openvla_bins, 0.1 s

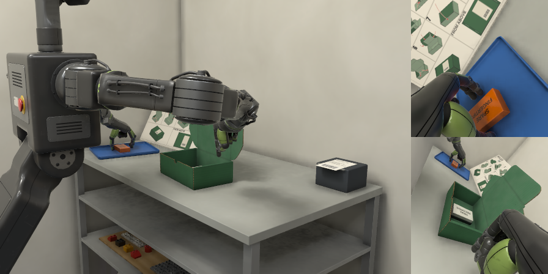R 42 47 1271, -7 89 46, -23 -46 86, 0, tips 21 44 80, 18 47 124, 6 43 74, -10 41 67, -22 39 60. L -360 39 1874, -6 89 46, -88 17 -44, 65, tips 15 -7 125, 24 -86 126, 6 -87 125, -10 -40 66, -21 -39 59. Base. Camera 442, 0 -98 -20

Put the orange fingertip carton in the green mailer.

128 128 128 128 128 128 0 128 128 128 128 128 128 128 128 128 128 128 128 128 128 128 128 128 128 128 128 128 137 128 123 128 128 132 128 128 133 128 128 128 128 128 128 128 128 128 128
